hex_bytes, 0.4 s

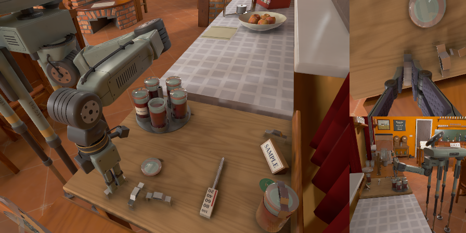R -196 460 284, 0 100 0, 77 0 -64, 13. Base. Camera 504, -5 66 75, 100 7 0

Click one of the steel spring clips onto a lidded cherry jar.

86C7C4694800800800FFF800800800
